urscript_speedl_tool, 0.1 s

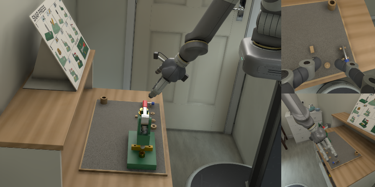R 107 658 1304, -48 85 20, 28 -7 96, 25, tips 0 -26 176, 30 125 157, 0 23 178, -30 119 162. Camera 1546, 3 46 89, 100 -7 0

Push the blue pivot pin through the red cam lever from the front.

speedl(in_tool([-0.030, 0.141, 0.082, 0.24, -0.03, -0.46]), a=5)
rq_move(213)
set_thumb([0.000, 0.000, 0.000])
set_index([0.000, 0.000, 0.000])
set_middle([0.000, 0.000, 0.000])
set_ring([0.000, 0.000, 0.000])
